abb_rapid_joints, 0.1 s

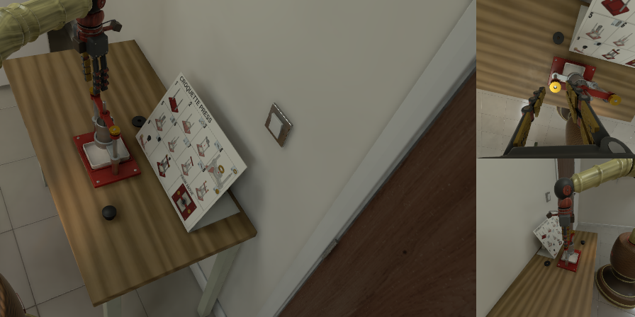R joints -30 23 17 61 0 79 -158, 621 347 1045, 0 0 -100, 15 -99 0, 47. Torso joints 82. Base. Camera 203 -582 1944, 52 40 -75, 77 -61 20
MoveAbsJ [-30.4,23.3,16.6,61.0,0.0,78.7,-157.9], vmax, fine, tool0;
g_MoveTo 47.0;
Set_torso [82.1];
Set_base [0.0,0.0,0.0];

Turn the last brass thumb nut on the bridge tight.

MoveAbsJ [-30.5,23.1,17.6,62.0,0.0,77.0,-157.9], vmax, fine, tool0;
